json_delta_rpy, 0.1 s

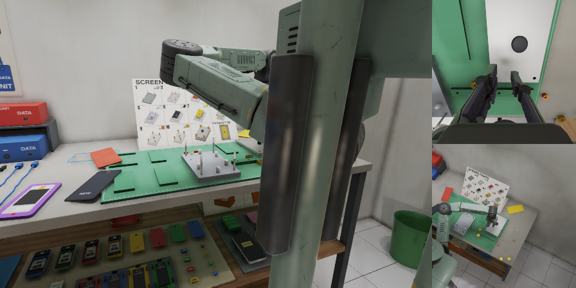R 681 -162 88, -1 1 -100, 2 -100 -1, 24. Base. Camera -59 284 284, 90 -33 -28, -34 -94 1

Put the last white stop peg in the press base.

{"arm": {"position": {"x": 10.2, "y": -21.9, "z": -0.9}}}
